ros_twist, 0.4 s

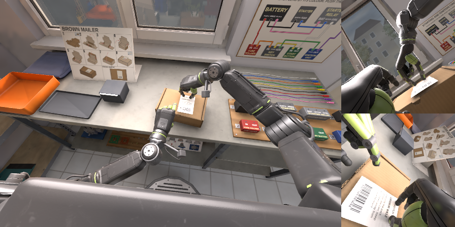R 551 -33 89, 14 -4 -99, 26 96 0, 12, tips 15 28 125, 15 66 125, 6 43 74, -10 40 66, -22 39 60. L 435 28 98, 80 -16 -59, -57 13 -81, 37, tips 15 -11 125, 15 -82 126, 6 -43 74, -10 -41 66, -22 -39 59. Base. Head 6 56. Camera 90 7 594, 56 6 -83, 10 -100 0

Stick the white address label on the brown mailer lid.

right_twist: {linear: {x: 0.001, y: 0.002, z: -0.001}, angular: {x: 0.00, y: 0.00, z: 0.00}}
right_gripper: {position: 0.014}
right_thumb: {thumb_x: 0.000, thumb_y: 0.000, thumb_z: 0.000}
right_index: {index_x: 0.000, index_y: 0.000, index_z: 0.000}
right_middle: {middle_x: 0.000, middle_y: 0.000, middle_z: 0.000}
right_ring: {ring_x: 0.000, ring_y: 0.000, ring_z: 0.000}
right_little: {little_x: 0.000, little_y: 0.000, little_z: 0.000}
left_twist: {linear: {x: 0.053, y: 0.117, z: -0.099}, angular: {x: 0.07, y: 0.30, z: -0.25}}
left_gripper: {position: 0.037}
left_thumb: {thumb_x: 0.000, thumb_y: 0.000, thumb_z: 0.000}
left_index: {index_x: 0.000, index_y: 0.000, index_z: 0.000}
left_middle: {middle_x: 0.000, middle_y: 0.000, middle_z: 0.000}
left_ring: {ring_x: 0.000, ring_y: 0.000, ring_z: 0.000}
left_little: {little_x: 0.000, little_y: 0.000, little_z: 0.000}
cmd_vel: {linear: {x: 0.000, y: 0.000}, angular: {z: 0.000}}
head: {pan: 0.00, tilt: 0.00}
